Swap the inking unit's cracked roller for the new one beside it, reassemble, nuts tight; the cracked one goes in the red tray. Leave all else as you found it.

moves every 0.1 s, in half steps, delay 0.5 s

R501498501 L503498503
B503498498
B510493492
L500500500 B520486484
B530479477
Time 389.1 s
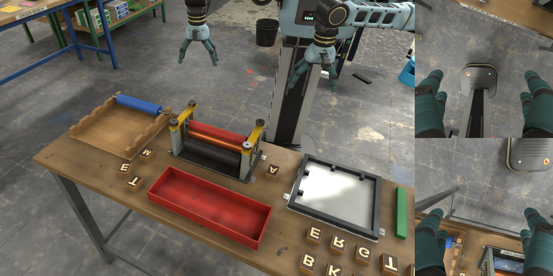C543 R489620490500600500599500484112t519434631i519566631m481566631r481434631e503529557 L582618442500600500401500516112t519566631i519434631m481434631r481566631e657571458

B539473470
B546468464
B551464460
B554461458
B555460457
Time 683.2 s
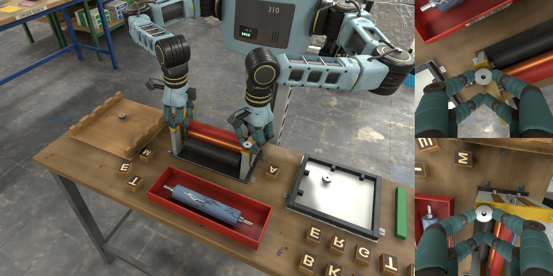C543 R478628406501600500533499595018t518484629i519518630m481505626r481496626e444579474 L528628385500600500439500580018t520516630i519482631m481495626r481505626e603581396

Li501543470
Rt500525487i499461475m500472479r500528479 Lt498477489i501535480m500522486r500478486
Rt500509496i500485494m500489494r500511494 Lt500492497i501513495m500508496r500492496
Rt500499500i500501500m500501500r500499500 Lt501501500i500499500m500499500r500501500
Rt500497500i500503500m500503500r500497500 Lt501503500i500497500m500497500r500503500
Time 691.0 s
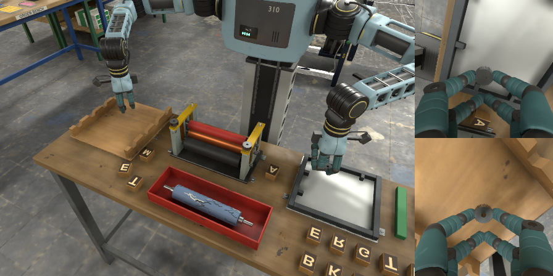C543 R426646453499600499464500593019t519482630i519517631m481506626r481495626e429581529 L577645379500600500494500400019t519518630i519482631m481494627r481506626e646583413

R582452472501364497500 L407446551500434500500
R584456467501364497500 L408452553501434502500
R585458464501364497500 L410456552501436502500
R587462459500364500500 L421466548501442502500
R590464457500364500500 L436474541501452502500
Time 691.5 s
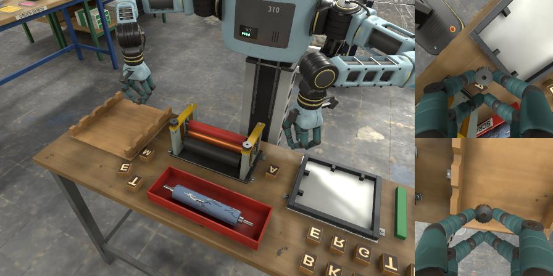C543 R441634450499600500402499518019t519482630i519517631m481506626r481495626e428579526 L559631388500600499541499409019t519518630i519482631m481494627r481506626e635582405

R595468452500364500500e516488407 L454486530501466502500
R597470452499366498500 L471494519501478502500
R590476457499380498500 L486506512501488502500
R576482464499400498500 L496514506
R556490474500428500500 L499514503
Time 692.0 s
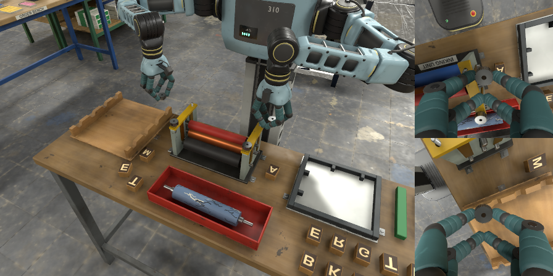C543 R459626442500600500432500426019t519482630i519517631m481506626r481495626e428578513 L540622399501600500578499437019t519518630i519482631m481494627r481506626e616581398

R537498484500452500500 L501510502
R521508494
R509516500499490498500
R503514501
R501510502t500514495
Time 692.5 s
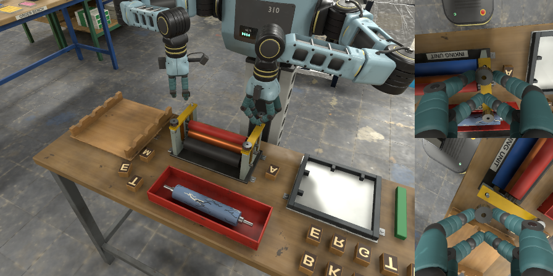C543 R477620432500600500514500401019t519482630i519517631m481506626r481495626e432576494 L534622402500600500585500448019t519518630i519482631m481494627r481506626e609581397

hold
hold
Lt500486495i500524489
hold
hold
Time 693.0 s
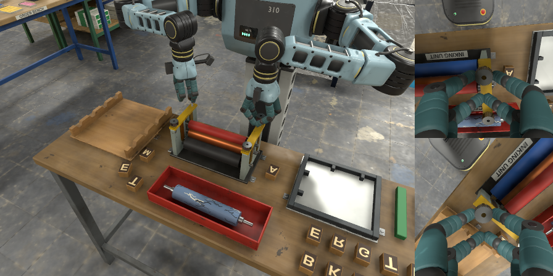C543 R481622430500600500530500405019t519482630i519517631m481506626r481495626e434577490 L534623402500600500585500448019t519518630i519482631m481494627r481506626e609581397

R499504503 L501504502
R499508503 L501508502499500498500
R501512502 L501512502
R501512502 L501512502
R501512502 L501512502
R501512502498500501500 L502512504
R501510502 L502510504
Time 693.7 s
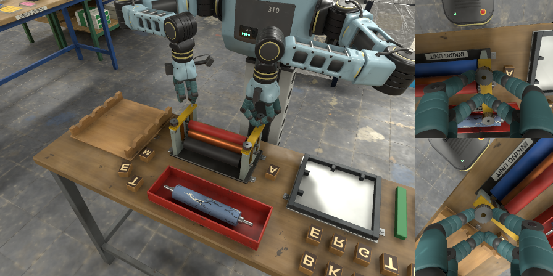C543 R481623430500600500530500404019t519482630i519517631m481506626r481495626e434577490 L534623402500600500585500448019t519518630i519482631m481494627r481506626e609581397

R502508504 L501508502
hold
L501502502
R501500502
hold
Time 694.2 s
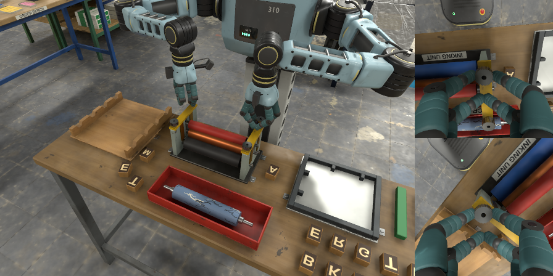C543 R481626430500600500530500404019t519482630i519517631m481506626r481495626e434578490 L534626402501600500585499448019t519518630i519482631m481494627r481506626e609582397

hold
R500496504500516500500 L499498503500516500500
R500496509500538500500 L496498506500538500500
R501496515500578500500 L492498511500578500500
R502498521500612500500 L490498516500614500500e487490497
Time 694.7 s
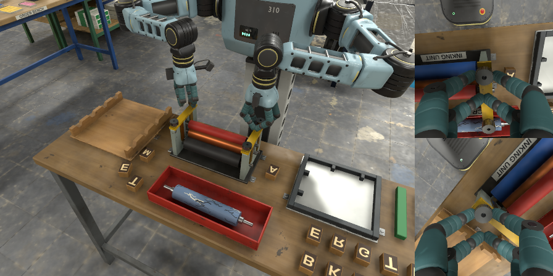C543 R481627430500600500529500404020t519482630i519517631m481506626r481495626e434579491 L534627402501600500585499448019t519518630i519483631m481494627r481506626e609583397

R505498524500636500500e497498508 L490498521500638500500
R510498524500644500500e496494509 L494498523500646500500
R515498521500648500500i499474488 L499498525501648502500
R519498520500648500500 L504498525501650502500
R521498514502648499500 L509498522501650502500
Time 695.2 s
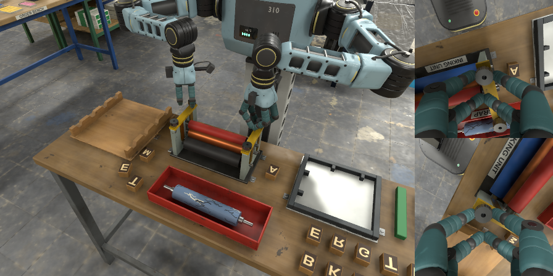C543 R481627432500600500502500400020t519482630i519517631m481506626r481495626e434579491 L533627403501600500568500426019t519518630i519483631m481494627r481506626e609583397

R523498511499648498500 L513498521500650500500
R525498505499648498500 L516498519500650500500
R526498498500648500500 L519498515500650500500
R523498493500648500500e511494477 L522498509500650500500
R521498489500648500500 L522498504500650500500
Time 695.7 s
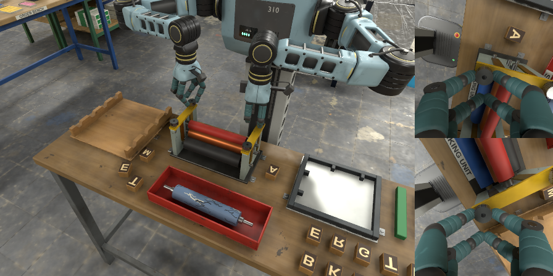C543 R483627436499600500414499450020t519482630i519517631m481506626r481495626e433578493 L532627408500600500467500406019t519518630i519483631m481494627r481506627e607581396

R520498486500648500500 L522498500500650500500
R515498481500648500500 L522498495500650500500e522496504
R510498479500648500500 L520498490500650500500e524490504
R504498478498648501500 L518498487500650500500
R498498479498648501500 L514498484500650500500
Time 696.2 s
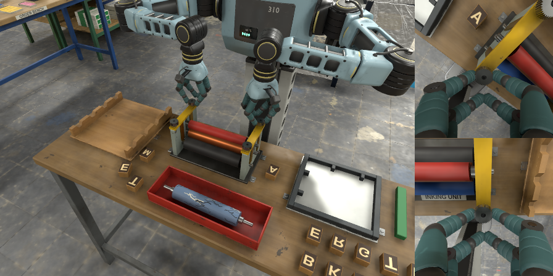C543 R488627436500600500416500554020t519482630i519517631m481506626r481495626e434579490 L536627411500600500401500487019t519518630i519482631m481494627r481506627e610582397

R494498479498648501500 L508498480500650500500
R488498481498648501500 L504498480500650500500
R485498483500648500500 L499498480500650500500
R480498488500648500500 L495498480500650500500
R479498493500648500500 L489500483500650500500
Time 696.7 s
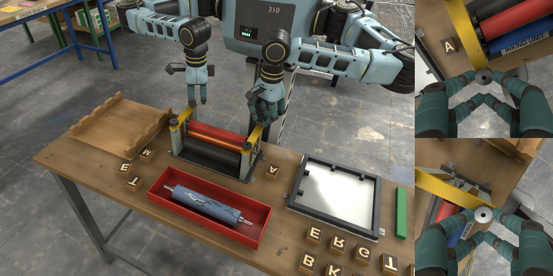C543 R490627432500600501509499600020t519482630i519517631m481506626r481495626e436578486 L541627409500600500444500583019t519518630i519482631m481494627r481506626e615581398

R477498498500648500500 L486500485500650500500
R477498503500640500500 L483498488500642500500e482494496
R484498504501600502500e495494507 L487498496500602500500e487494497
L493498499e490496498
R497496504501518502500 Li501524489e497496499
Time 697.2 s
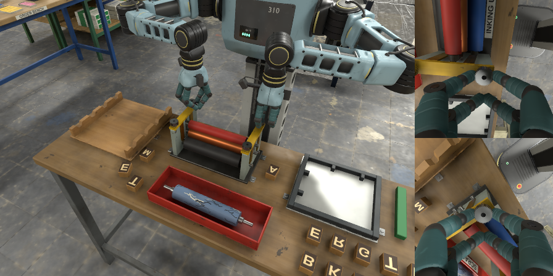C543 R487627428501600500592499538020t519482630i519517631m481506626r481495626e437579485 L541627404500600500549500587019t519518630i519482631m481494627r481506627e616581398

Li501524489
Li501524489
L501498502500500500500i501524489
Li501524489
R501498502t500511496i499480491m500492496r500508496 Lt500489496i501519492m500508496r500492496
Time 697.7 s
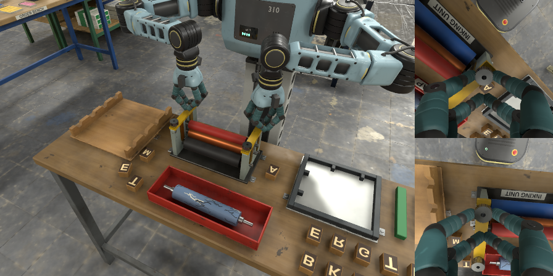C543 R484627427500600500593500464020t519482630i519517631m481506626r481495626e436579487 L538627402500600500596500529019t519518630i519482631m481494627r481506627e614580397

R501496502500496500500t500504499i500493498m500497499r500503499 L501498502500498500500t500496499i500507498m500503499r500497499
R501496502500486500500t500499500i500501500m500501500r500499500 L504496503500486500500t500501500i500499500m500499500r500501500
R507496501500446500500t500497500i500503500m500503500r500497500 L509496504500448500500t500503500i500497500m500497500r500503500
R516496501500404500500t500495500i500504500m500505500r500495500 L514498511500404500500t500505500i500495500m500495500r500505500
R521498503500374500500 L516498514500374500500t500506500i500495500m500488502r500511502
R523500506500362500500t500499500 L516498519500362500500t500504500m500487503r500513503
R521500512500358500500i500502500m500507502r500493502 L511498521500358500500t500500501i500498500m500489503r500511503
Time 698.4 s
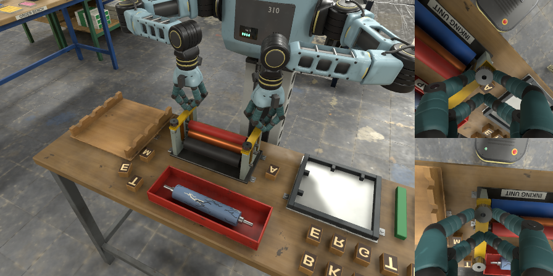C543 R484627427500600500593500464021t519481630i519518631m481506627r481494627e436579487 L538627402500600500596500529021t519519630i519482631m481494627r481506627e614580397

R521500514500358500500m500509503r500490503e501498497 L507500523500358500500m500493502r500508502
R516498519500358500500t500499500m500510503r500490503e500496500 L504500525500358500500m500496501
R513498521500358500500m500508503r500492503e497492504 L499500525500358500500m500497501r500503501
R507498523500358500500 L494498523500358500500
R504500525500358500500m500503501r500497501 L488498521500358500500
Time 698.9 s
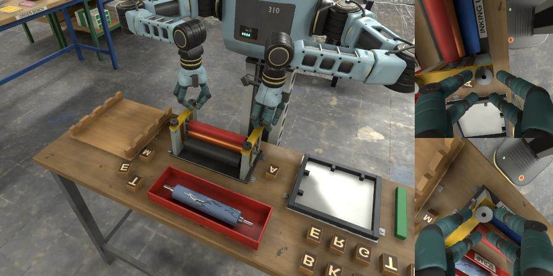C543 R487627428500600500593500537030t519477631i519522631m481511627r481489627e437579485 L541627404500600500550500586033t519525630i519476631m481482629r481518629e616580398

R499500525500358500500 L485498519500358500500
R495500525502358499500 L483500515500356500500
R490498521502358499500m500501500r500499500 L481500512500356500500e478496496
R485498519500358500500 L479500506500356500500
R483498515500356500500 L479498502500358500500
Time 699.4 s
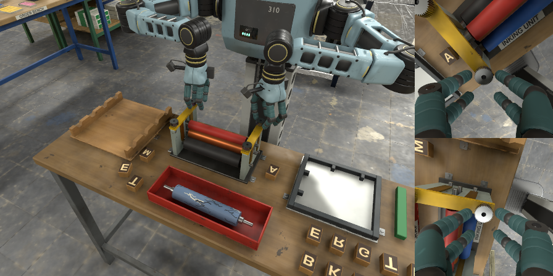C543 R490627431500600500514500599032t519476631i519524631m481522631r481478631e437578485 L541627409500600500450500587032t519524631i519476631m481477631r481524631e616581398

R479500513500356500500 L479498497500358500500
R479500506500358500500 L480498492500358500500
R479500502500358500500 L483500488500358500500
R480498496500358500500e493492513 L486500485500358500500
R481498494500358500500 L489500483500358500500
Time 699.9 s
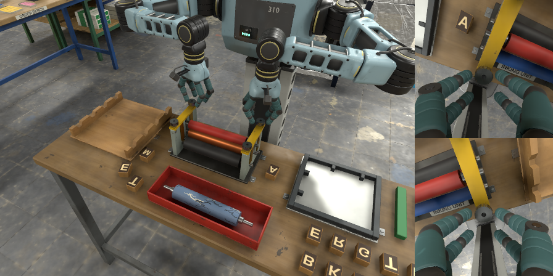C543 R488627436500600500421500561032t519476631i519524631m481524631r481476631e435579489 L537627411500600500400500499032t519524631i519476631m481476631r481524631e612581397

R483498488500358500500 L495498480500358500500
R486500485500358500500 L499498480500358500500
R491500482500356500500 L505498479497358499500e504494500
R495500480500358500500 L508500480499358498500
R499498480500358500500 L513498482500358500500
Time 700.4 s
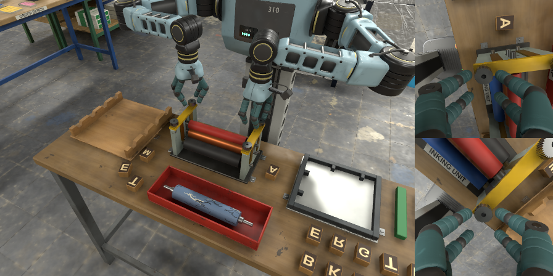C543 R483627436500600500408500461032t519476631i519524631m481524631r481476631e433579493 L533627409500600500451500413032t519524631i519476631m481476631r481524631e608582397

R502498481500366500500 L515500486500364500500
R503498487500404500500 L513498491498404501500
R504498494498448501500 L507500496500450500500
L503498501500484500500
hold
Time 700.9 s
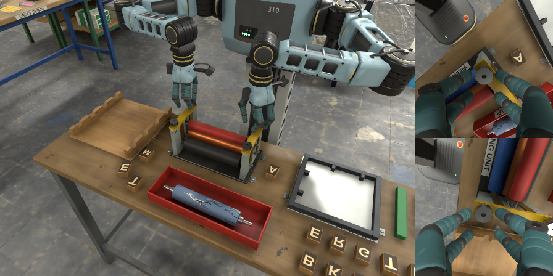C543 R481627432500600500487500401032t519476631i519524631m481524631r481476631e433578492 L533627404501600500551500414032t519524631i519476631m481476631r481524631e608582397

R501500502500500500500 L501498502
hold
Rt500505501i500494500m500494500r500505500 Lt500494500i500506500m500505500r500494500
R501498502500502500500t500510501m500490500 Li500510500r500490500
Rm500495500r500505500 L501500502500502500500t500494500i500505500m500505500r500495500
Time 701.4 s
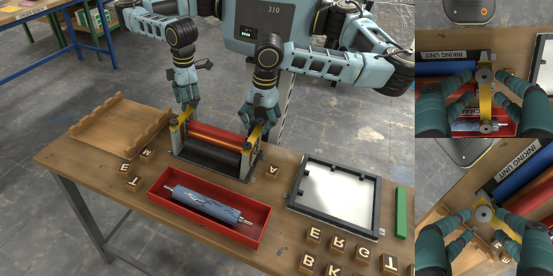C543 R481627430500600500540500408032t519476631i519524631m481524631r481476631e434579490 L534627402500600500588500452032t519524631i519476631m481476631r481524631e610582397

R499498503500504500500t500500499m500495500r500505500 L501500502500504500500t500499499m500505500r500495500
Rt500499499i500499499m500497500r500505500 Li500500499m500505500r500497500
R501500502500506500500t500506498i500494498m500496499r500504499 L499500503500506500500t500494498i500506498m500504499r500496499
R500500504500516500500t500514496i500485494m500488495r500511495 L497498504498514501500t500488497i500516495m500512495r500488495
R499498512500552500500t500519494i500477491m500481491r500519491 L494498510498552501500t500483494i500524490m500519490r500480490
R499498516500594500500t500519492i500475489m500481490r500519490 L489498514500594500500t500482493i500525489m500519490r500481490
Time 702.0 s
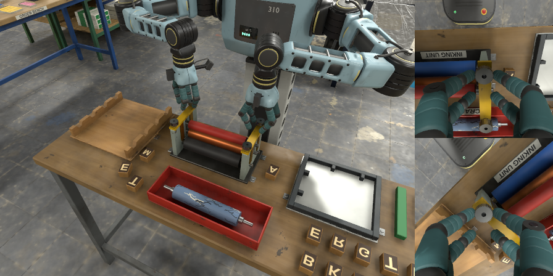C543 R481627430500600500539500408023t519481632i519520632m481517631r481480631e434579490 L534627402500600500588500452023t519520632i519481632m481481631r481517631e610582397

R502498521500626500500t500518493m500488494r500512494 L489498519500626500500t500482493i500525489m500513494
R505498522500640500500i500475489e495496512 L490498521500640500500m500511495r500489494
R509498522498642501500 L494498523500642500500
R513498521500644500500 L499498525500642500500
R517498516500642500500 L504498525500642500500
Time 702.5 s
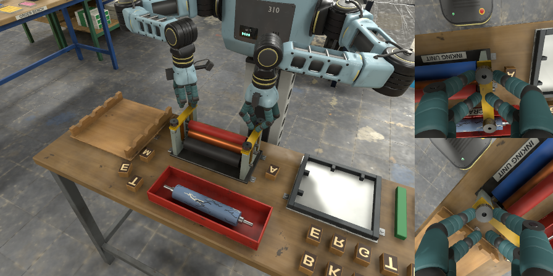C543 R481627431500600500529500404020t519483631i519519631m481506627r481492627e434579491 L534627402500600500582500442020t519518631i519482631m481493627r481506627e609582397

R520498512500644500500 L507498523500642500500
R522498509500642500500 L513498521500642500500
R522498504500642500500 L516498519500642500500e510494502
R522498500500642500500 L519500515500642500500e514490502
R522498495500642500500 L521498512500642500500
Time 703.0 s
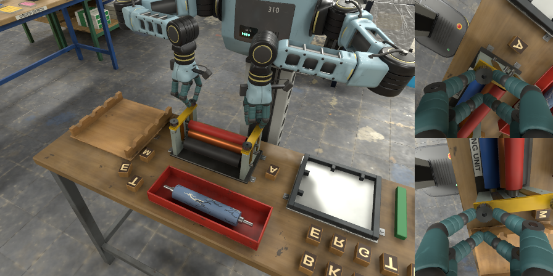C543 R482627435500600500437500422020t518483631i519519631m481505627r481494627e433579493 L532627406500600499498499400019t519518631i519482631m481494627r481505626e607582397

R521500492500644500500e510496479 L523498506500642500500
R517500489500644500500 L523498502500642500500
R515498486500642500500 L523498497500642500500
R510498484500642500500 L521498492500642500500
R506498481500642500500 L519498488500642500500
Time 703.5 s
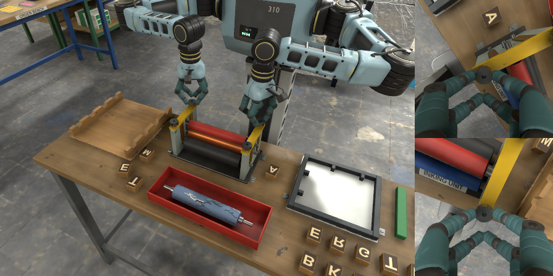C543 R486627436500600500401500516020t518483631i519519631m481505627r481494627e434579491 L534627411499600500412499452019t519517631i519482631m481494627r481505626e609581397

R502498481500642500500 L515500486500642500500
R497498481500642500500 L512500483498642501500
R493500481501642502500 L508498480498642501500
R488500486501642502500e504498494 L503498479500642500500
R485498488498642501500e503494496 L498498479500642500500
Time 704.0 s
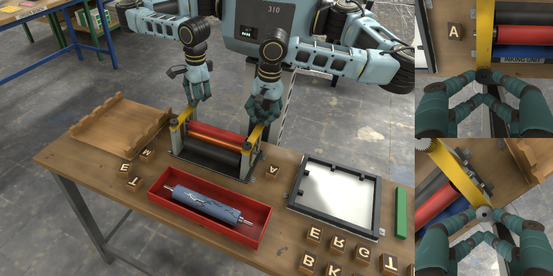C543 R490627433500600500465500594019t518483631i519519631m481505627r481494627e436579487 L539627410500600501415499552019t519517631i519482631m481494627r481505626e614581397

R482498491498642501500e497492504 L493498481500642500500
R481498494500642500500e496498506 L489498483498642501500e489492496
R479498499500644500500 L484498486500642500500
R481498503500636500500 L481498489500634500500
R487498504500596500500 L486498494500596500500
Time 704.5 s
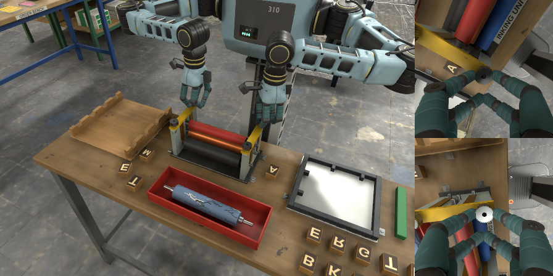C543 R489627429500600501563499577019t518483631i519518631m481505627r481494627e437579485 L542627406500600500503500600019t519517631i519482631m481494627r481505626e617581398

R493498504500550500500
R499498503
hold
hold
R503498501500496500500t500514495i499481492m500492496r500508496 L501498502500496500500t500487495i500520492m500509496r500491496
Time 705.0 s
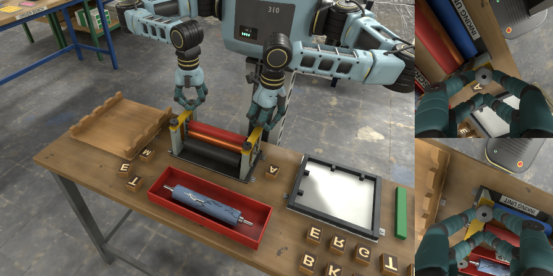C543 R484627427500600500599500484019t518483631i519518631m481505627r481494627e436579486 L539627402501600501588499548019t519517631i519482631m481494627r481505626e615580397

R504498500500486500500t500505499i500493498m500497499r500503499 L502498504500486500500t500496499i500507498m500503499r500497499
R511498499500448500500t500499500i500501500m500501500r500499500 L508498507500448500500t500501500i500499500m500499500r500501500
R518498500500406500500t500497500i500503500m500503500r500497500 L514498511500404500500t500503500i500497500m500497500r500503500
R521500503500374500500t500495499i500505500m500505500r500495500 L517500516500372500500t500504500i500495500m500495500r500505500
R523500506500360500500t500494499i500507499m500512502r500489502 L516500519500360500500t500506499i500493499m500489502r500512502
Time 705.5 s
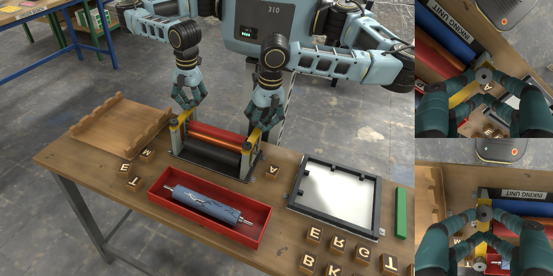C543 R483627428500600500593500463020t518483631i519518631m481505627r481494627e436579487 L538627402501600500596499528019t519517631i519482631m481494627r481505626e614580397

R521500512500358500500i500504500m500513503r500488503 L513500521500358500500t500503500i500496500m500488503r500513503
R519498515499358498500t500498500i500501500m500512503r500489503 L507498523500358500500i500499500m500489503r500512503
R516498519499358498500i500499500m500508502e497494504 L504498525500358500500m500493502
R513498521500358500500t500501500r500496501 L499500525500358500500m500495501r500505501
R507500523500358500500i500499500m500503501 L494500523500358500500e492494497
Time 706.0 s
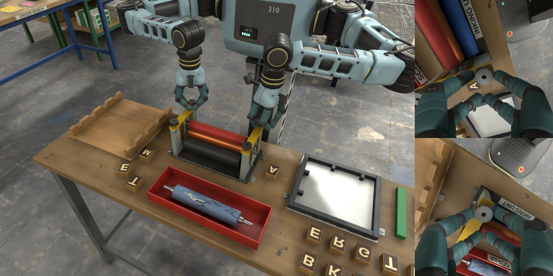C543 R486627427500600500599500517028t518478631i519522631m481509627r481490627e437579485 L540627403500600500567499574028t519522631i519478631m481490627r481509627e615581398

R504500525500358500500r500498501 L488500521500358500500r500502501e485498496
R499500525500358500500 L485498519500358500500e482498496
R494498523500358500500 L481498516500356500500e478502496
R488500521500358500500 L480498510500356500500
R485500519500358500500 L479500506500358500500
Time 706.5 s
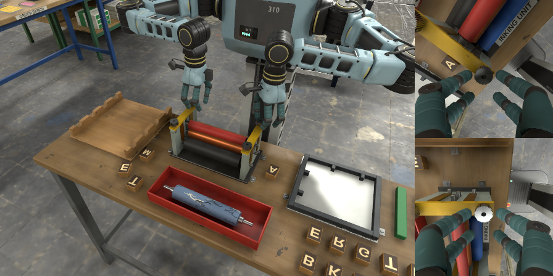C543 R490627430500600500534500594034t518475631i519525631m481523630r481478630e437579485 L541627408500600501469499595032t519524631i519476631m481477631r481523630e617581398

R483500515500356500500 L479500502500358500500
R481498512500356500500 L479500497500358500500
R479498508500358500500 L481498494500358500500
R479498502500358500500 L483498488500358500500
R479498497500358500500 L486498485500358500500
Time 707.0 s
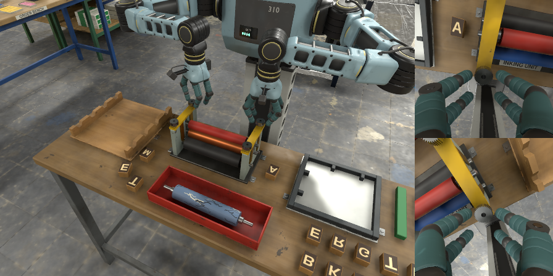C543 R489627435500600500436500576033t518476631i519524631m481524631r481476631e435579488 L538627411499600500402499520032t519524631i519476631m481476631r481524631e613581397

R480500492500358500500e496494506 L491500482500358500500e488496499
R483500488500358500500 L495500480500358500500
R486500485500358500500 L499500480500356500500
R491498482500358500500 L505498479500356500500
R495498480500358500500 L510498479500358500500
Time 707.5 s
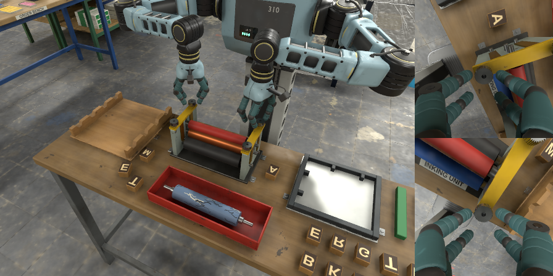C543 R484627437500600500402500482033t518476631i519524631m481524631r481476631e433579492 L533627410500600500434500425032t519524631i519476631m481476631r481524631e608582397

R499498480500356500500 L513498482500358500500
R502498481498364501500 L515500486500366500500
R504498487498404501500 L512500492500404500500
R504500494500450500500
R502500499500484500500
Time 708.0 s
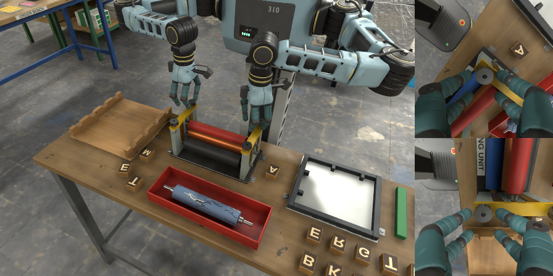C543 R481627433500600500467500406033t518476631i519524631m481524631r481476631e433579493 L532627405500600500533500405032t519524631i519476631m481476631r481524631e608582397

L501498502
hold
Rt500505500i500494500m500495500r500505500 Lt500494500i500505500m500505500r500495500
Rt500510500i500490500 Lm500510500
R501498502500502500500t500507500i500495500m500495500r500505500 Lt500494500i500505500m500506500r500495500
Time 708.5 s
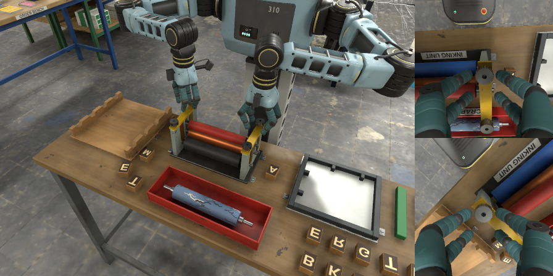C543 R481627430500600500539500408033t518476631i519524631m481524631r481476631e434579490 L534627402500600500587500452032t519524631i519476631m481476631r481524631e610583397

Rt500499500i500501500m500495500r500505500 L501500502500502500500t500499500i500505500m500504500r500495500
R501498502500504500500i500501500m500495500r500505500 L501500502500504500500i500501500m500503500r500495500
R501500502500506500500t500504499i500495499m500497499r500504499 L499500503500506500500t500495498i500505498m500504499r500496498
R500500504500516500500t500511497i500485495m500489496r500511495 L499500503500516500500t500489496i500513495m500512495r500488495
R499500512500552500500t500517494i500477490m500482491r500519491 L495500507500552500500t500483494i500522491m500519491r500481491
R500498518500594500500t500518493i500475489m500480490r500520490e493492513 L491498513500594500500t500482493i500524489m500519490r500481491
